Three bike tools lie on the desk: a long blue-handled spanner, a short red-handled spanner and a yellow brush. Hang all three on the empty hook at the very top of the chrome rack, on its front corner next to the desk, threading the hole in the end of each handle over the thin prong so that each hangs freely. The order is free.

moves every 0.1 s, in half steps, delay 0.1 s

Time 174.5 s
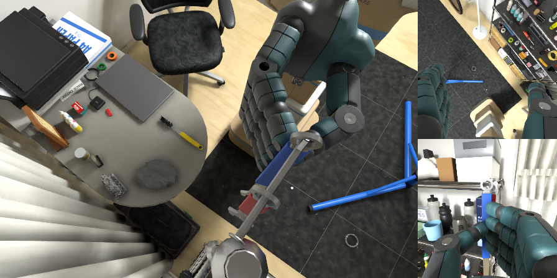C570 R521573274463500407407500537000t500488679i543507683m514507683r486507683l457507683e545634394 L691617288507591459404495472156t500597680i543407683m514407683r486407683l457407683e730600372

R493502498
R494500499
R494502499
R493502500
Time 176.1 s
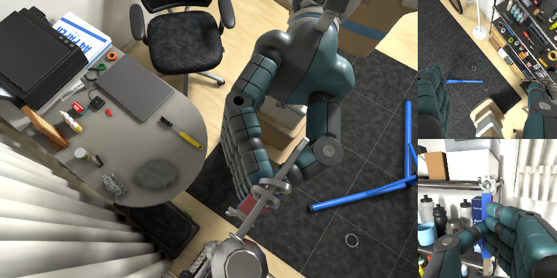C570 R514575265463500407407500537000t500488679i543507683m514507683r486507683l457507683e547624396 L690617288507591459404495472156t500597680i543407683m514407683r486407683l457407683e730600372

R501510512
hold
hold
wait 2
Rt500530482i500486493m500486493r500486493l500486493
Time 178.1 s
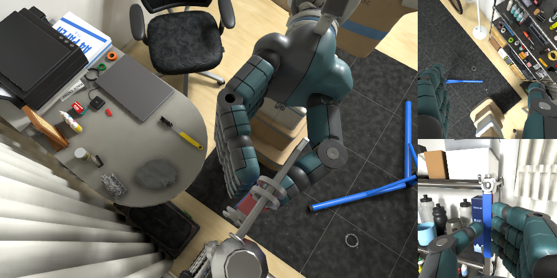C570 R514576265463500407407500537014t500478680i543518683m514518683r486518683l457518683e547625395 L691617288507591459404495472156t500597680i543407683m514407683r486407683l457407683e730600372

R510504530502500499500t500497500i500503500m500503500r500503500l500503500
R521504550504500499500t500491500i500509500m500509500r500509500l500509500
R531504570506500498500t500488500i500512500m500512500r500512500l500512500
R535510584510500497500
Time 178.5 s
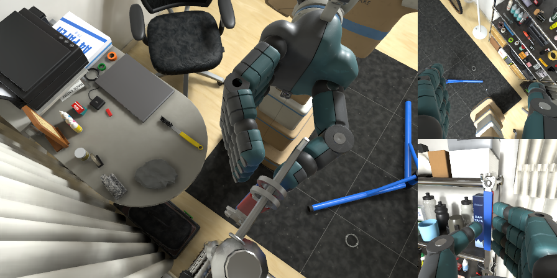C570 R517576271463502407407500537022t500475680i543523683m514523683r486523683l457523683e545631395 L690617288507591459404495472156t500597680i543407683m514407683r486407683l457407683e730600372

R527532590513500500500 L503504510
R510558585514500502500
R488582567516498505500
R472594552519498508500
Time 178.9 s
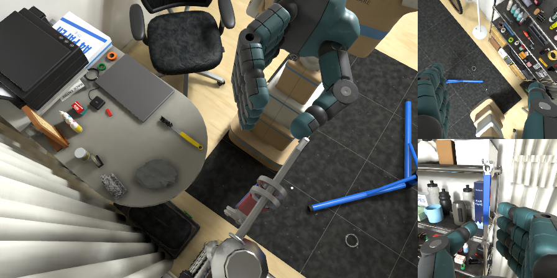C570 R522585289463510408407497537038t500467680i543530683m514530683r486530683l457530683e541647394 L691617288507591459404494472156t500597680i543407683m514407683r486407683l457407683e730600372

R463602544520498510500
R465600542520496513500
R467598546521496514500
R468598547521496514500
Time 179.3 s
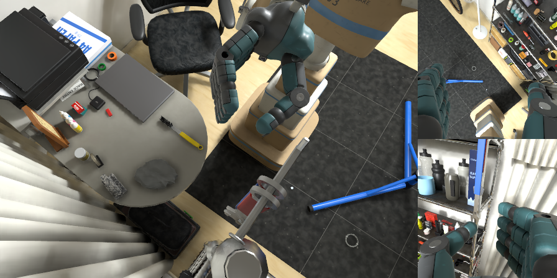C570 R515606298464520409407484533038t500466680i543531683m514531683r486531683l457531683e536664398 L690617288507591459404495472156t500597680i543407683m514407683r486407683l457407683e730600372

R470600546523496513500
R470600546524496514500
R470600546527494515500
R470602546527494515500
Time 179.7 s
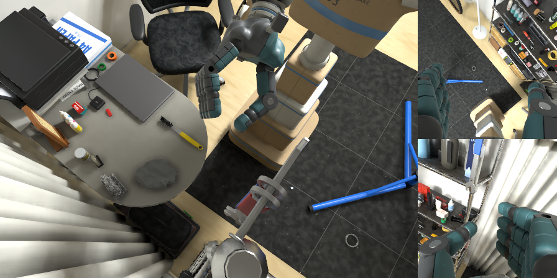C570 R509627307464530412409469527038t500466680i543531683m514531683r486531683l457531683e533679404 L691617288507591459404494472156t500597680i543407683m514407683r486407683l457407683e730600372

R470600546527494515500
R473600546527494515500
R474598548525492516500
R477600548524492514500
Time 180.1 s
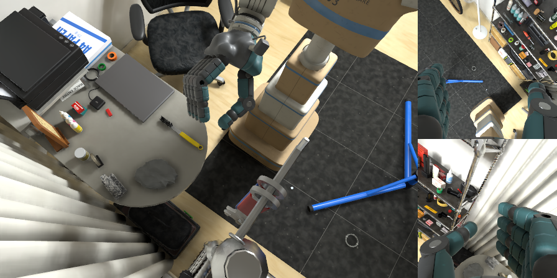C570 R503648316464542417412454515038t500466680i543531683m514531683r486531683l457531683e531692411 L690617288507591459404495472156t500597680i543407683m514407683r486407683l457407683e730600372

R478598550525490513500
R478600550527490515500
R477598548527490515500
R479598549525488513500
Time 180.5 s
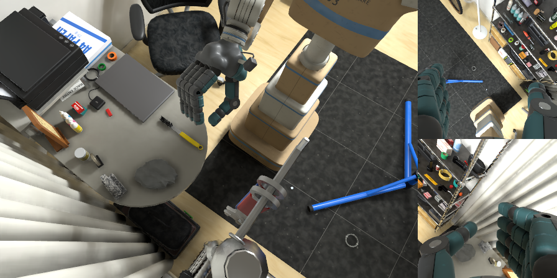C570 R498670326464553423418443499038t500466680i543531683m514531683r486531683l457531683e531704420 L691617288507591459404495472156t500597680i543407683m514407683r486407683l457407683e730600372

R481598550524488512500
R481600550526488510500
R483598551526488510500
R483596551524486512500
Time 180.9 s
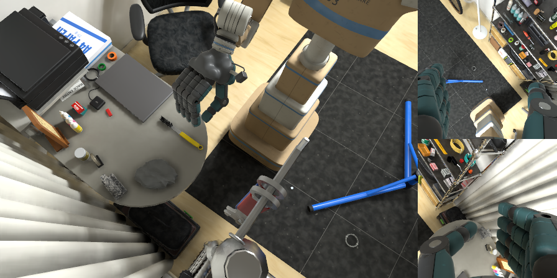C570 R494691336465563431425437480038t500466680i543531683m514531683r486531683l457531683e532714430 L691617288507591459404495472156t500597680i543407683m514407683r486407683l457407683e730600372

R485598552524486512500
R485600552525486509500
R486598551523486507500
R487598553523486507500
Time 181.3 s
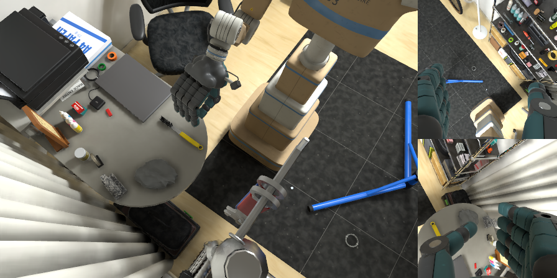C570 R491712347467572440433437461038t500466680i543531683m514531683r486531683l457531683e535723441 L691617288507591459404495472156t500597680i543407683m514407683r486407683l457407683e730600372

R489598551523488507500
R490598553522488506500
R490598553522488503500
R492598555522488503500
